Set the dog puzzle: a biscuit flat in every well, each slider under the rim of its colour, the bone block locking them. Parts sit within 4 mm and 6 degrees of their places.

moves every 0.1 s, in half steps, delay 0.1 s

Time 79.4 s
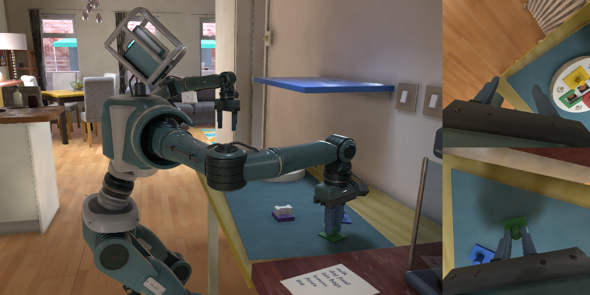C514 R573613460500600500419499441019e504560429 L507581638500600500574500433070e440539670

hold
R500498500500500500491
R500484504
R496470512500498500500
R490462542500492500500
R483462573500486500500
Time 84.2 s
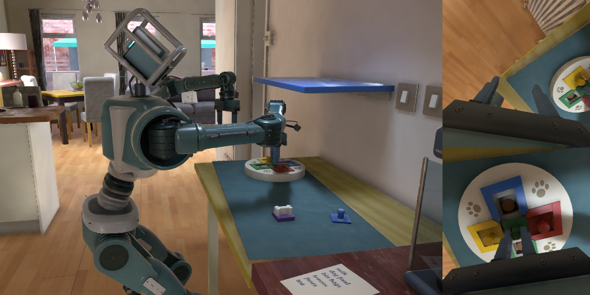C514 R553607591500600500527500404018e536558518 L507581638500600500574500433070e440539670

R492504494
R482504493498498500500
R472504491500496500500
R464504489500494502500
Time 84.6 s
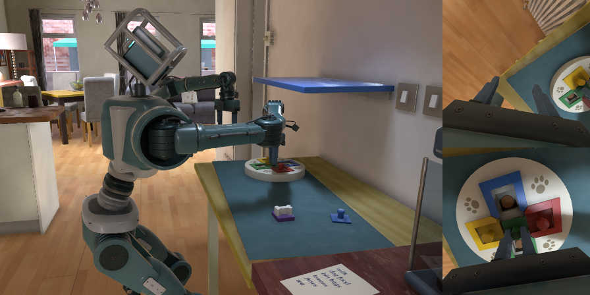C514 R550607590500600500529500404018e537558517 L507581638500600500574500433070e440539670

R460504490500492502500
R462502489
R468502489
R478502493
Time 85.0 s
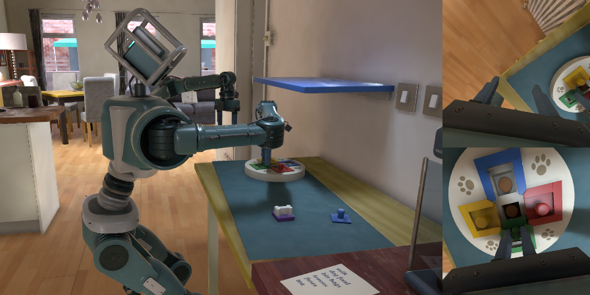C514 R543607588500600500532500405018e538559513 L507581638500600500574500433070e440539670

R486502495
R492502498
R496502498500500500510
R498502500
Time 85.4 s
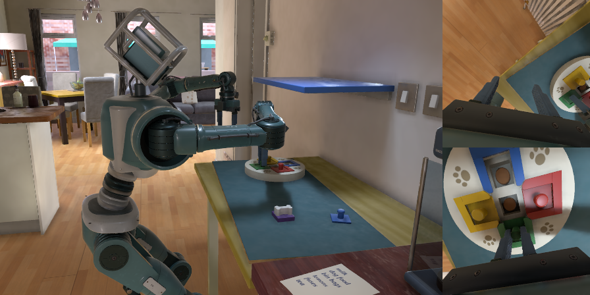C514 R540607587500600500532500405018e538559512 L507581638500600500574500433070e440539670

hold
hold
R500496500
R500478500
R502460498
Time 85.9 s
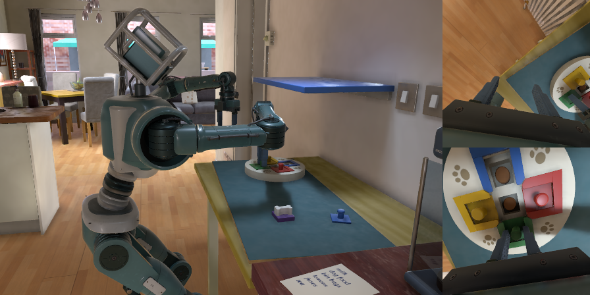C514 R540606587500600500532500405028e538559512 L507581638500600500574500433070e440539670

R507460482
R514474459500502500511
R527490431500508500500
R538498408500512500500
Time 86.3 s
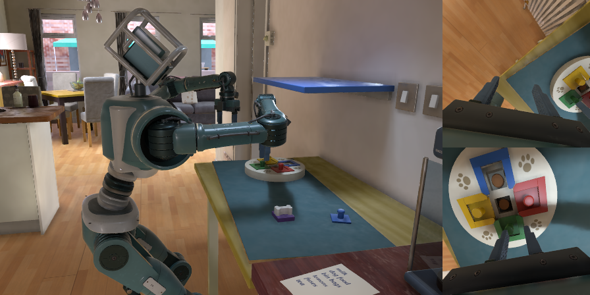C514 R542600582500600500531500405036e539556508 L507581638500600500574500433070e440539670

R542502398498514502500
R544502396498516502500
R544502398500516500500e494500408
R546502398500516500500e488498408
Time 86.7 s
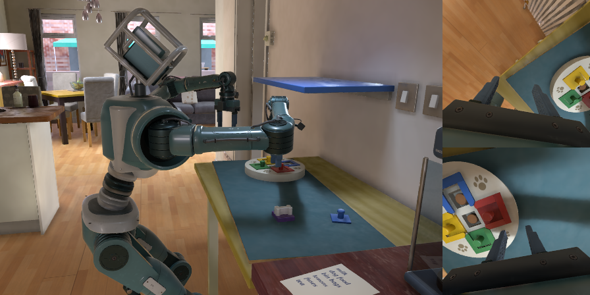C514 R551600561499600500521500402039e540557490 L507581638500600500574500433070e440539670

R546500398500514500500 L500500500
R546500398498514500500
R546500398498516500500
R544500398500516500500
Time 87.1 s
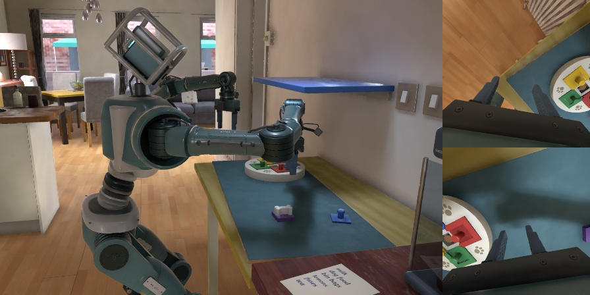C514 R561600540500600500510500401039e537557471 L507581638500600500574500433070e440539670

R546500398500516500500
R546500398500516500500
R546500400498516500500
R546502400498514500500
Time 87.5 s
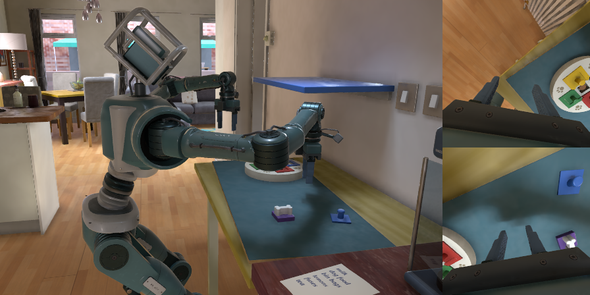C514 R571600519499600500499500400039e531558457 L507581638500600500574500433070e440539670

R546502398500514500500
R544504398500514500500
R542504404500514498500
R539506416498512498500
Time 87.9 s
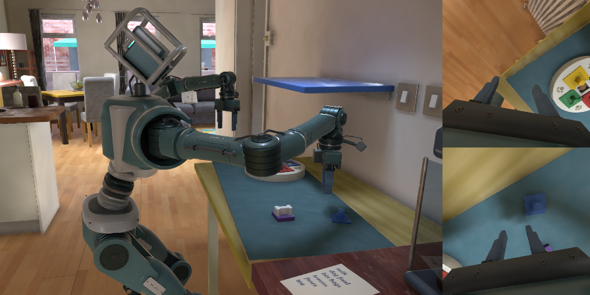C514 R580600498499600500489500401039e526558449 L507581638500600500574500433070e440539670

R528506439
R517508461
R509506480500502500500
R506504488
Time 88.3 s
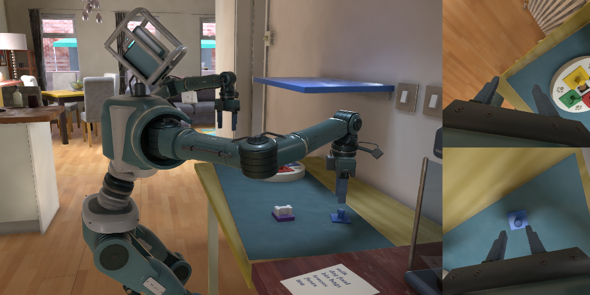C514 R585602486500600500485500401039e523559445 L507581638500600500574500433070e440539670

R504502496
hold
hold
R500500500
hold
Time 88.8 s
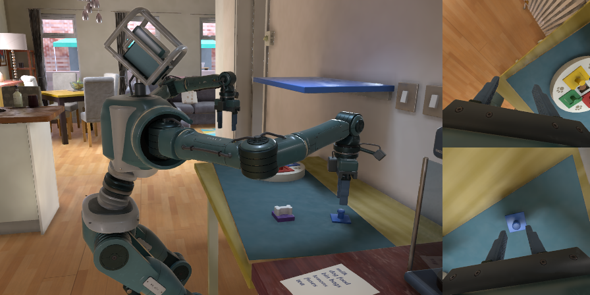C514 R586602485500600500484500401039e523559445 L507581638500600500574500433070e440539670

hold
R500510500
R502524500
R502538498e500504496
R502542498
R500534500
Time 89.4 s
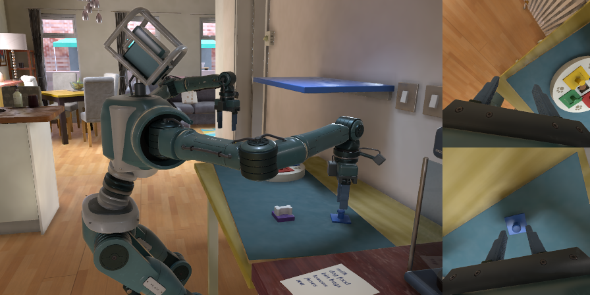C514 R586607485500600500484500401039e523560445 L507581638500600500574500433070e440539670

R500526500
R500514500
R500508500
R500504500
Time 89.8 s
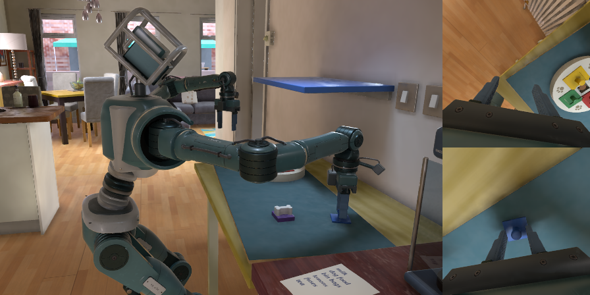C514 R586612485500600500484500401039e523561445 L507581638500600500574500433070e440539670

hold
hold
R500500500500498500472
hold
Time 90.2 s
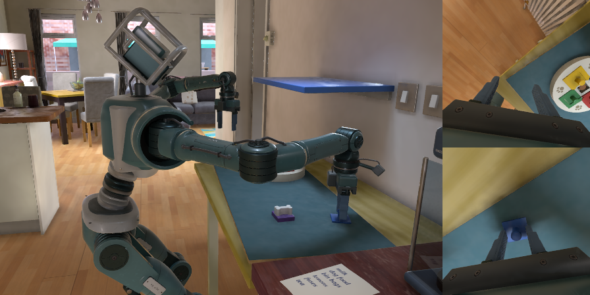C514 R586613485500600500484500401039e523561445 L507581638500600500574500433070e440539670

R500500500500500500500
hold
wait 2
R500498500500500500491
R498486502
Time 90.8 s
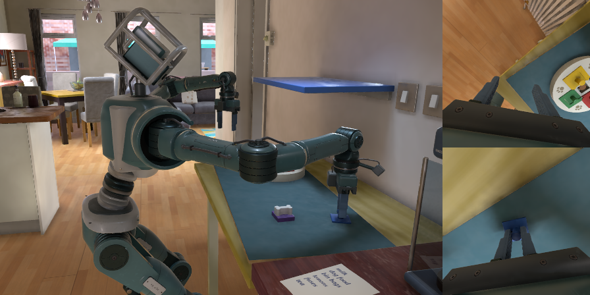C514 R586613485500600500484500401019e523561445 L507581638500600500574500433070e440539670

R496472510
R485462533500496500500
R474460561500494500500
R463464581500490500500
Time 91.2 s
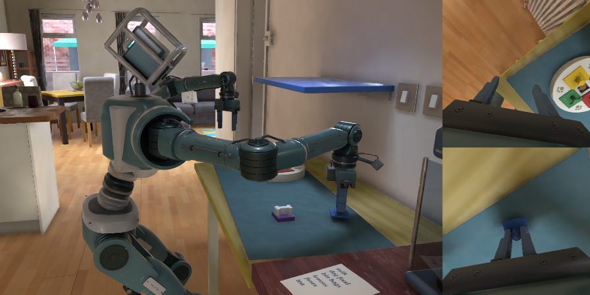C514 R585608488500600500485500401018e523560445 L507581638500600500574500433070e440539670

R460474594500488502500
R458480598500488502500
R458484600500488500500
R456488600500488500500e524490541
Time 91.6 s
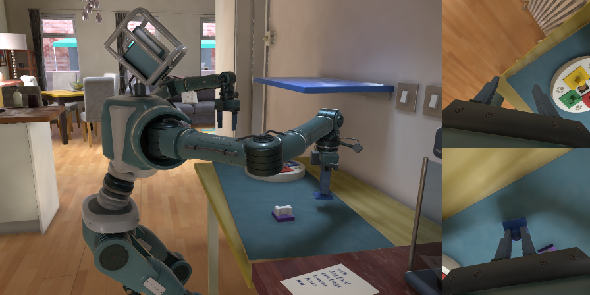C514 R577602506499600500493500400018e527559451 L507581638500600500574500433070e440539670

R456494600500486500500
R458496600502488502500
R460498600502488502500
R460500600500488500500
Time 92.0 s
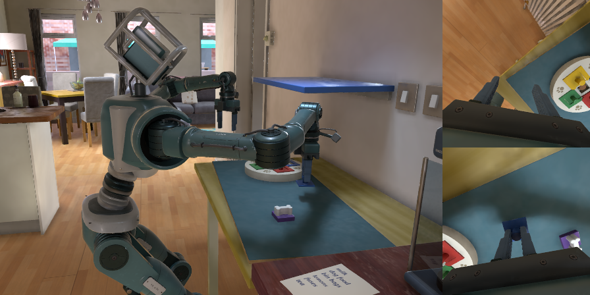C514 R568600527500600500502500400018e533557461 L507581638500600500574500433070e440539670

R460500602500486500500
R460500602500488500500
R460500600502488500500
R456490598502488500500
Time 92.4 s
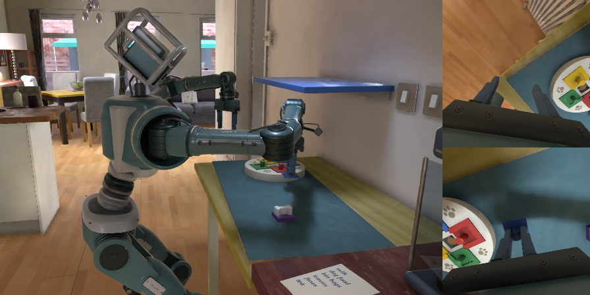C514 R559600548499600499511499401018e538557477 L507581638500600500574500433070e440539670

R458480594500488500500
R470480593500488500500
R486490593500488500500
R499496588502490500500
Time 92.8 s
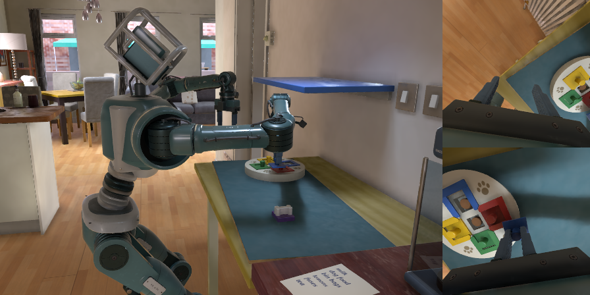C514 R551597567499600499519499402018e540555494 L507581638500600500574500433070e440539670

R507498580502490500500
R511498568
R510498556500496500500
R510500546
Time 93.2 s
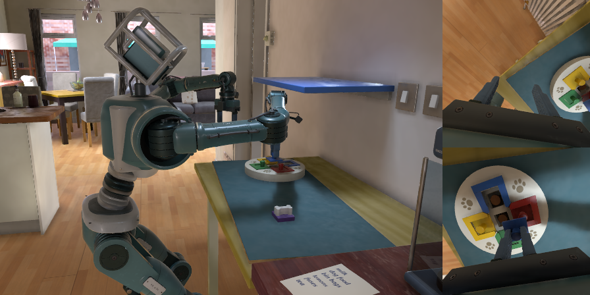C514 R552597584499600500526500403018e538554511 L507581638500600500574500433070e440539670

R507502536500498498500
R505512520
R502522508
R500524500
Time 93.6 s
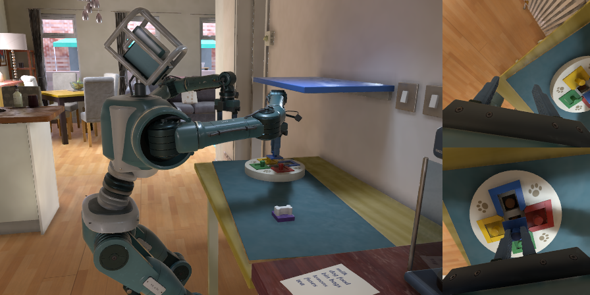C514 R553597592499600499527500404018e535553520 L507581638500600500574500433070e440539670

R500516500
R500510500
R500506500
R500504500
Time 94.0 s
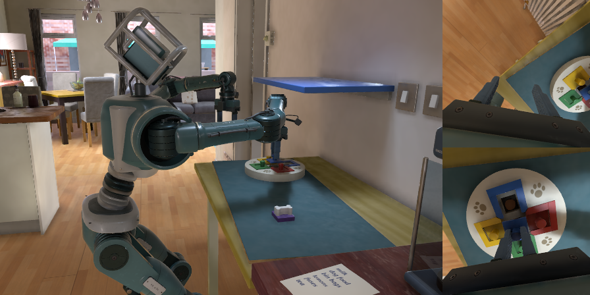C514 R553601592499600500527500404018e536555519 L507581638500600500574500433070e440539670

hold
hold
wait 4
R500506500
R502514500
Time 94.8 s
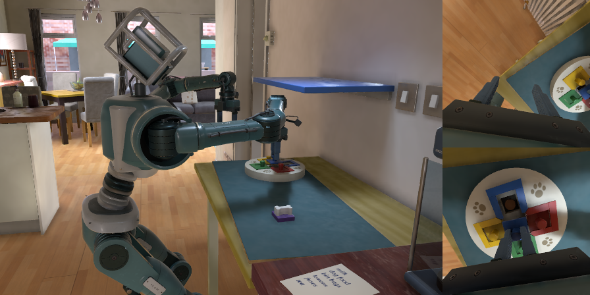C514 R553602592499600500527500404018e536556519 L507581638500600500574500433070e440539670

R502518500
R500516500
R498514500
R500512502
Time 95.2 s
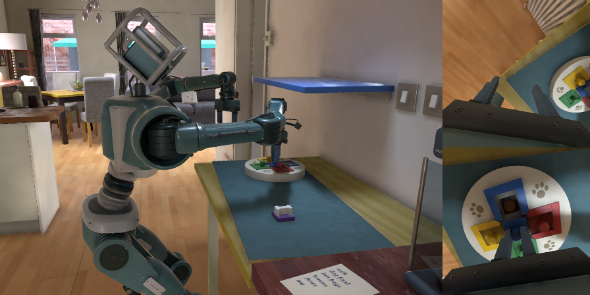C514 R553605592499600500527500404018e536557519 L507581638500600500574500433070e440539670

R500510504
R500508504
R502504504
R508504504
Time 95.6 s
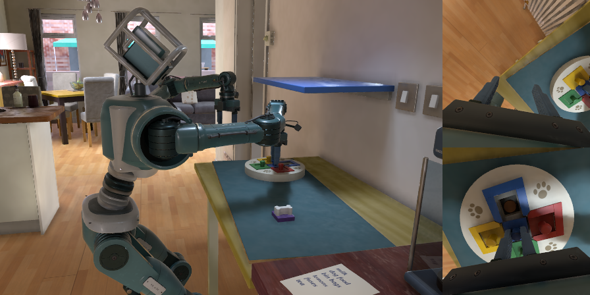C514 R553607592499600500527500404018e536558519 L507581638500600500574500433070e440539670

R518504507500498502500
R528504509500494500500
R536504509500492500500
R540504510500492500500
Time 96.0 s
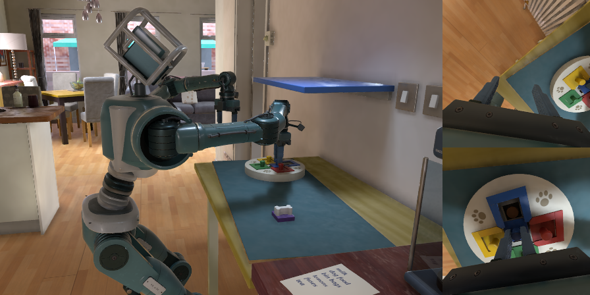C514 R557607594499600500530500405018e535558522 L507581638500600500574500433070e440539670

R536502511
R532502509
R524502507
R516502505
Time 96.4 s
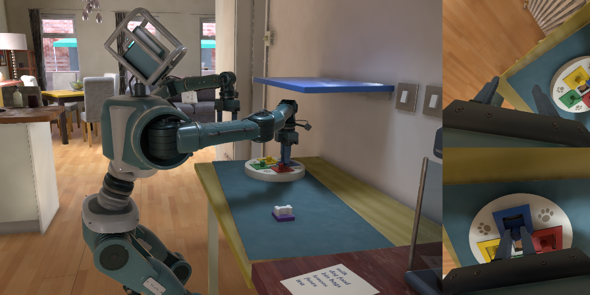C514 R564607595499600500532500405018e532557527 L507581638500600500574500433070e440539670

hold
R504502502500500498510
hold
R502502500500500500500
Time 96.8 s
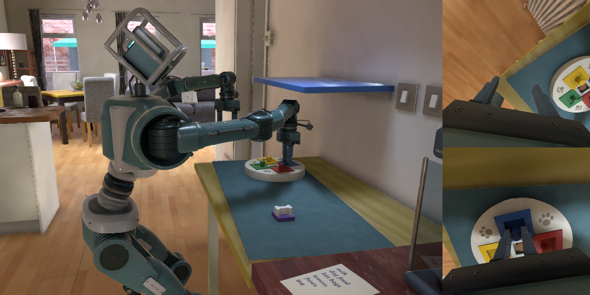C514 R566607596500600500532500405025e531557530 L507581638500600500574500433070e440539670

R500500500
R500496500
R500478500
R498460498
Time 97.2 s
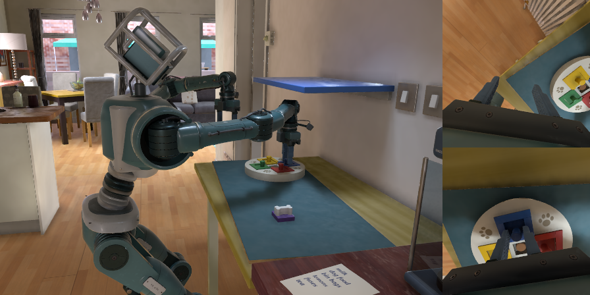C514 R566606596499600500532500405028e531557530 L507581638500600500574500433070e440539670

R486460493
R473474483500500500503
R453490464
R436498444500502500500
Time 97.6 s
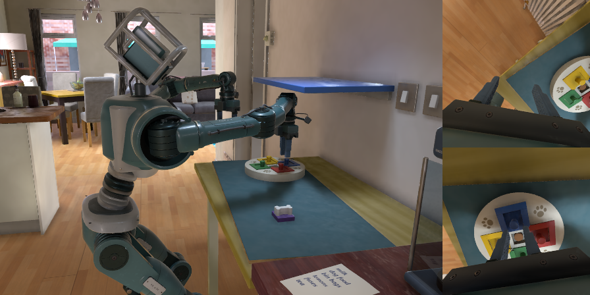C514 R562600594500600500532500405028e533554526 L507581638500600500574500433070e440539670

R433500423
R440496406500504502500
R456500394
R470506387500504502500
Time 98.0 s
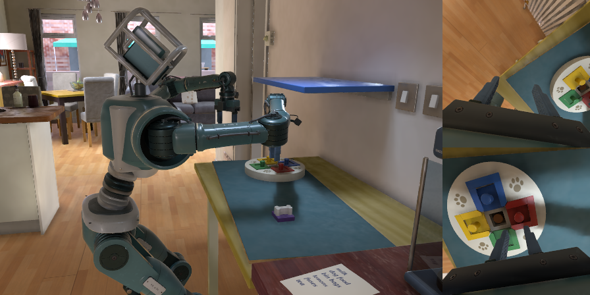C514 R550599577500600500530500405031e539555506 L507581638500600500574500433070e440539670

R483508385
R491506382498502502500e490504386
R495504382498504502500e479498385
R497502382
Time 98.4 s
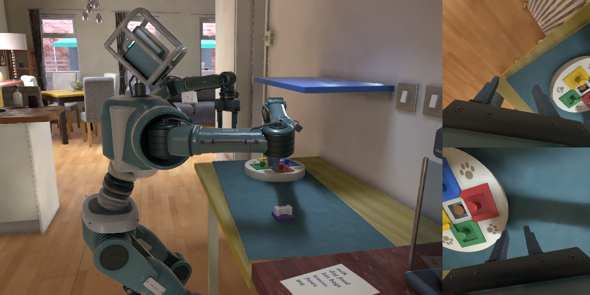C514 R546600553500600500529500404031e539557482 L507581638500600500574500433070e440539670

R497500382
R497498382500502500500
R497500382498504500500
R497500382498504500500
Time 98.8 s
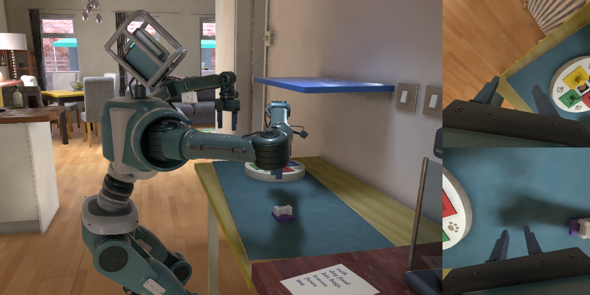C514 R546600529500600501527501404031e532558459 L507581638500600500574500433070e440539670

R497500382
R497502382500504502500e422498411
R498502388
R498504394
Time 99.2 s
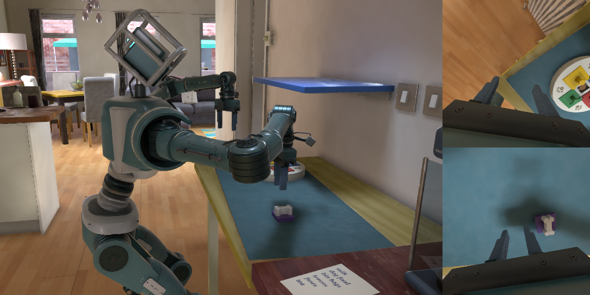C514 R546600504499600501524501403031e517559439 L507580638500600500574500433070e440539670

R499508416498502500500
R500508442
R501508468
R499506482
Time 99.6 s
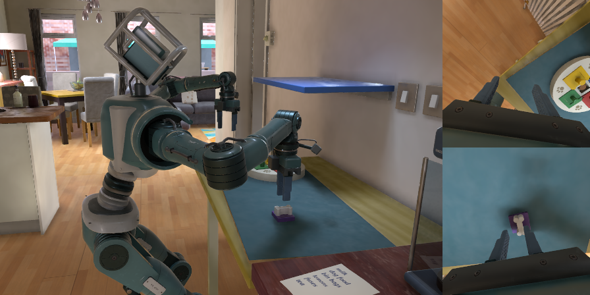C514 R545601489499600500523500403031e504559428 L507581638500600500574500433070e440539670

hold
hold
hold
hold
hold
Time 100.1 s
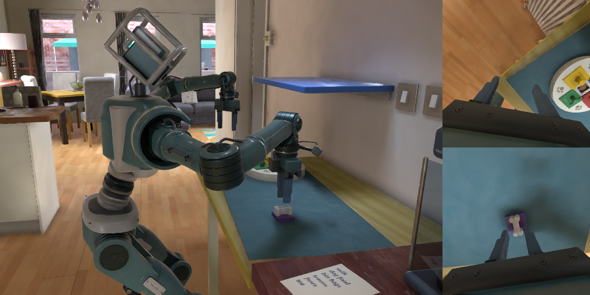C514 R545602487499600500523500403031e502559427 L507581638500600500574500433070e440539670

R500510500
R500522500
R500536500
R500540500
R500534500
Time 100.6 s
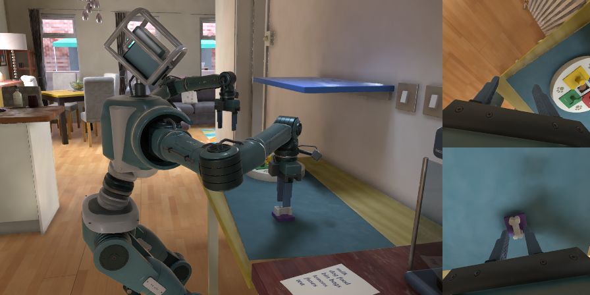C514 R545606487499600500523500403031e502559427 L507581638500600500574500433070e440539670

R500522500
R500514500
R500508500
R500504500
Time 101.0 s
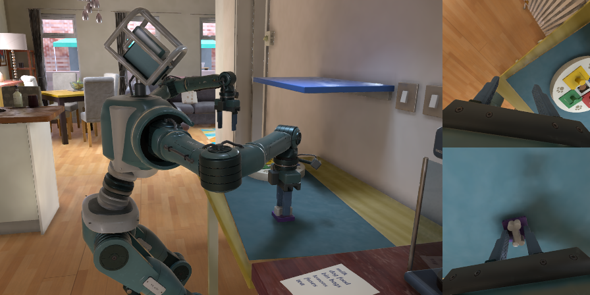C514 R545612487499600500523500403031e501560427 L507581638500600500574500433070e440539670

hold
hold
R500500500500500498476
hold
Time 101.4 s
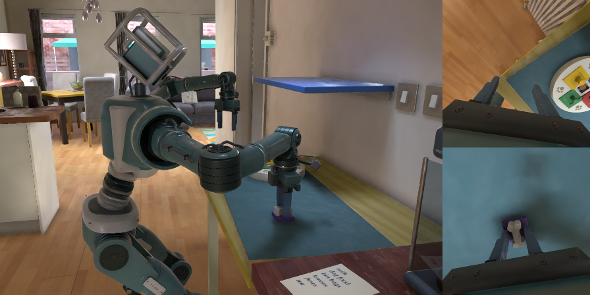C514 R545612487499600500523500403031e501560426 L507581638500600500574500433070e440539670

hold
hold
hold
hold
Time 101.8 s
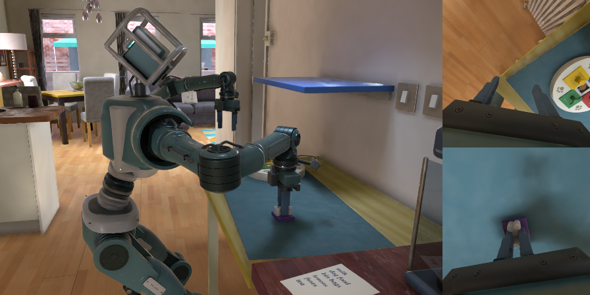C514 R545612487500600500523500403012e501560426 L507581638500600500574500433070e440539670

R500498500500500502495
R500486502500502502500
R500470508500504500500
R499460534500512500500
R500460562500522500500
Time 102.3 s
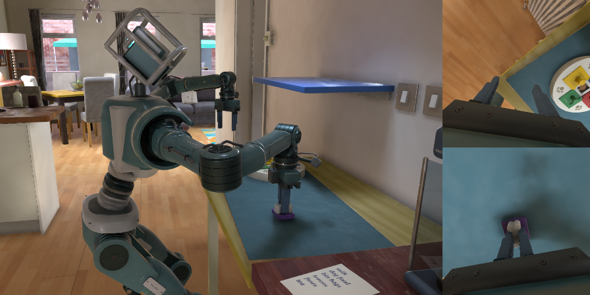C514 R545609488499600500521500402012e502560427 L507581638500600500574500433070e440539670

R503468580500530500500
R501478584500534500500e564494552 Le500500500
R501484586500538500500e564492558
R501488588500538500500e560492560
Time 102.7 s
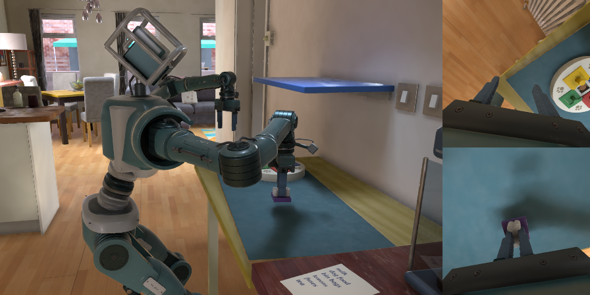C514 R545603503499600500502500400012e514559435 L507581638500600500574500433070e440539670

R502492590502538500500
R502494590502538500500
R501494588502538500500
R501494588500538500500
